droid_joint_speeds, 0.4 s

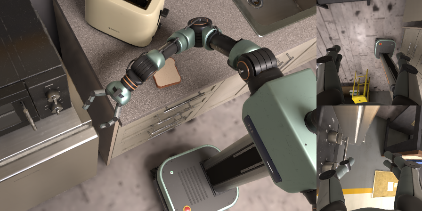R joints -4 56 121 50 -43 -94, 573 -323 1131, 82 29 -49, -43 89 -18, 70, tips 0 -45 146, 12 42 147, -12 42 147. L joints -15 137 121 -54 54 -64, 411 361 1187, 0 0 -100, 0 -100 0, 126, tips 0 75 145, 12 -74 147, -12 -74 147. Torso joints 822. Camera 705 42 2194, -30 -28 -91, -91 38 19

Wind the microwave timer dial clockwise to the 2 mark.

[0.73, -0.85, -0.18, -0.54, -1.42, -0.67, 0.44, 0.000, 0.000, 0.000, 0.000, 0.000, 0.000, 0.000, 0.000, 0.000, 0.01, -0.01, 0.01, -0.01, 0.00, 0.01, 0.00, 0.000, 0.000, 0.000, 0.000, 0.000, 0.000, 0.000, 0.000, 0.000, 0.000]
